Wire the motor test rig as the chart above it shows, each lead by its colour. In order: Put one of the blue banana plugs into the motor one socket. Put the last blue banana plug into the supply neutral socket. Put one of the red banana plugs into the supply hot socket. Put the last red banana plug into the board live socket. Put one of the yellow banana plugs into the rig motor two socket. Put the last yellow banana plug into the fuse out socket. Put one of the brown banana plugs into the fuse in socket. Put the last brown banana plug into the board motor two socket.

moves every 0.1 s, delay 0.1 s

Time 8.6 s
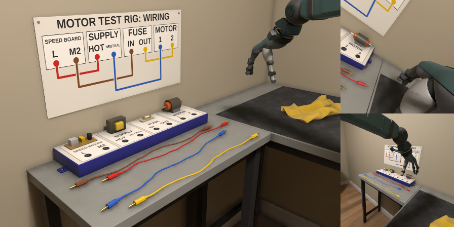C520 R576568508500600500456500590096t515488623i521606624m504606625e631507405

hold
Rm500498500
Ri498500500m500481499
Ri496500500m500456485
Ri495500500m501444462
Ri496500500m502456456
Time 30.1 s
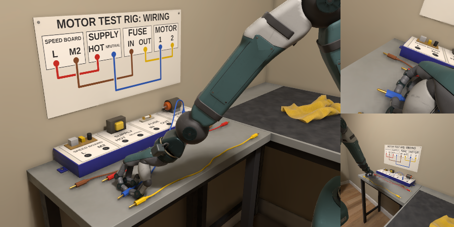C520 R475620415471590468426500568000t519535605i521557607m506544568e570507402

hold
Rm500500497
hold
hold
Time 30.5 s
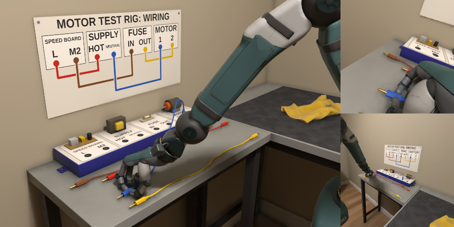C520 R475620415471590468426500568000t519535605i519556606m506544565e570507402

R500499500m500501498
R500493500500500500500
R500483500502499502500i501491496
R501475500504497505500t500506497i500495498
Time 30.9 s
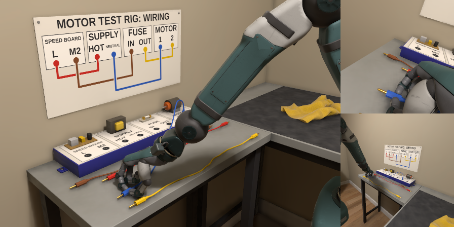C520 R475616415470590469426499567001t518535606i519556607m506545563e572506401

R502473500508494510500t500504498i500497499
R501474500513492513500
R501475500516490514500
R502475501518490513500t500504498
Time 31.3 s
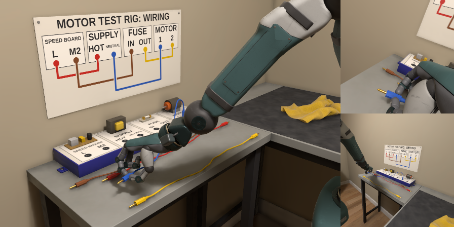C520 R475606415460589479422479558001t518535606i519557607m506545562e580503399

R502474503519491512500
R502473504520491510500i501496498
R501473506522492508500
R501472509523493507500t500505498i501494498
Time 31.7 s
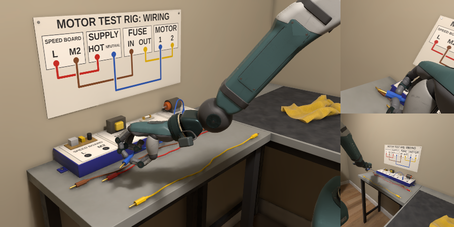C520 R475594418447585499421451536001t518535606i519557607m506545562e587501398

R501473512523494505500
R502475515523496503500t500506498
R501476519524497501500t500506497
R501478522524498499500t500507497i501494497
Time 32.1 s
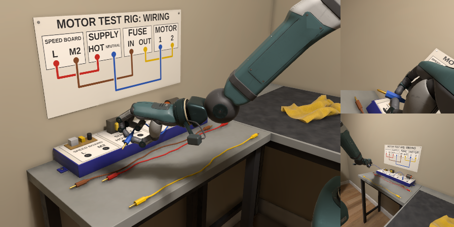C520 R476583424441577523422438510001t518534606i519556608m506545562e593499397

R501481525525499498500i501495497
R501483527525499496500t500508496i501494496
R501486529524500494500t501509495i502492496
R502489531523500493500t501510494i502491495
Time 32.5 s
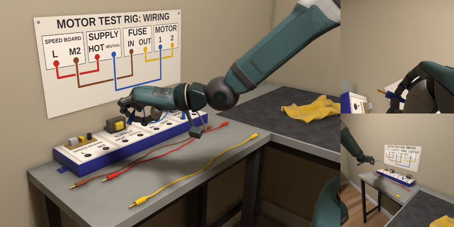C520 R476574436444567549419443485001t518534606i519556607m506545562e596499397

R502492533523501492500t501512494i502490495
R501495534523501490500t501513493i501489494
R501497534522500489500
R501500534521500488500
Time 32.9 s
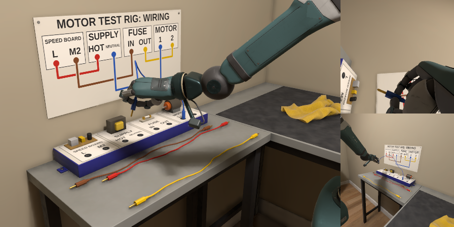C520 R477570451452553570413462469000t519535606i519556608m506545562e594499399

R501503538520501487500
R501507542519501486500t501511494i502490494
R501517544513503490500
R500528545506505496500t501512493i502489494
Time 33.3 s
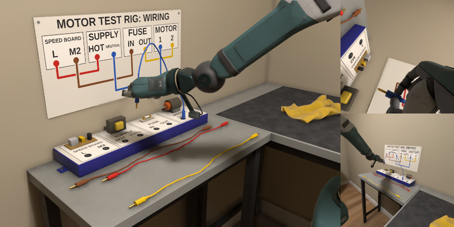C520 R477572468462539584408489463000t519535606i519556608m506545562e587501404

R499539535502505499500
R498546521501503500500
R498542510t500511494i502490494
R498533505500501500500t500507496i501493496
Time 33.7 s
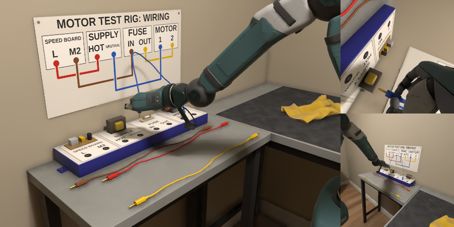C520 R477589480468537587406492468000t519535606i519556608m506545562e574508413

R499519502t500505497i501495497
R500507500
Ri501495498
hold
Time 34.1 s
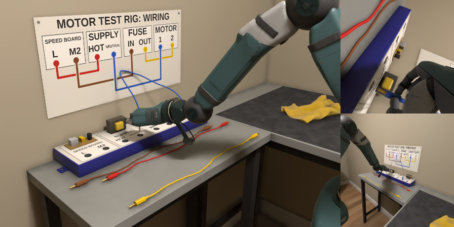C520 R476596481468537587405492468001t519534606i519556608m506545562e570510416

hold
hold
hold
hold
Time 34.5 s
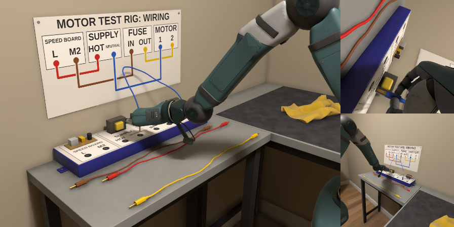C520 R476596481468537587405492468001t519534606i519556608m506545562e571509415

hold
hold
hold
hold
R500503499498500499500
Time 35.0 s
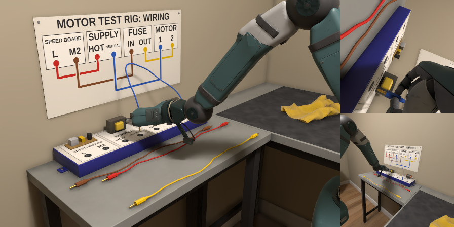C520 R476596481468537587405492468001t519534606i519556608m506545562e571509415

R500506498497500498500
R500506499498500498500
R500506500
R500506500
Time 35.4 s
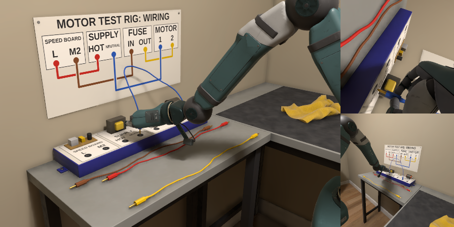C520 R476599481469541586405494469001t519534606i519556608m506545562e570510416

R500505500
R500503500
hold
hold
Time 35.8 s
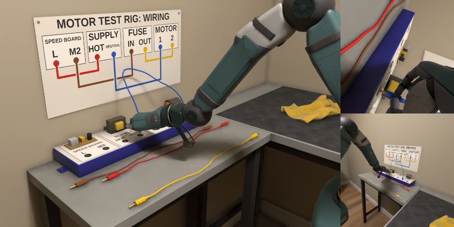C520 R476600481469541586405494469001t519534606i519556608m506545562e569510416

R500501500t500507497i501494497
R501502500i501494496
R501503500t500508496i501493496
R500504500
R500505500t501509496i502492496
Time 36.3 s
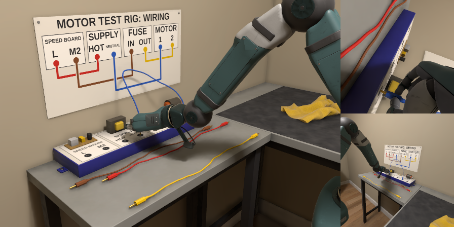C520 R477601481469540586405494469001t518535606i519556608m506545562e569511417

R500506500t501510495i502491495
Rt501512494i502489494
Rt502513493i502488493
Rt502515492i502486492
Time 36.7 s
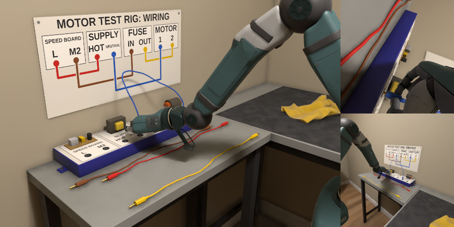C520 R477602481469540586405494469001t518535606i519556608m506545562e568511417

Rt502516491i503485491
hold
hold
hold
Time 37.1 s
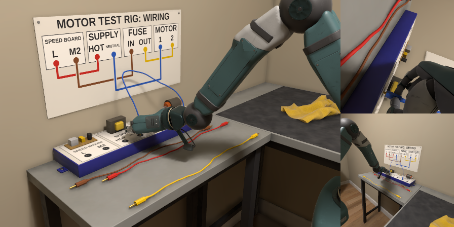C520 R477602481469540586405494469000t518535606i519556608m506545562e568511417

hold
R500502500t503519489i504482488
R500503500t503520488i504482487
R501505500
R501507500
R501509500
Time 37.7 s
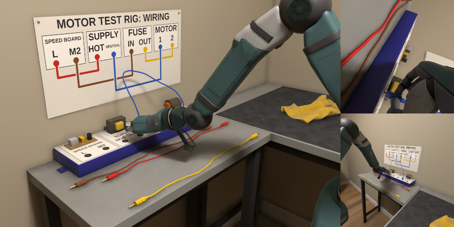C520 R477603481469540586405493469000t518535606i518556608m506545562e567512417

R501511499
R501510499
R500508500
R499508500499500499500
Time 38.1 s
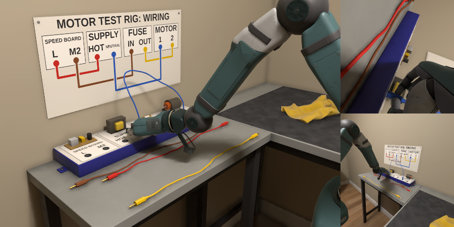C520 R477604481469540586405493469000t517536606i518556608m506545562e566512418

R499507501
R500505500
R500502500
hold
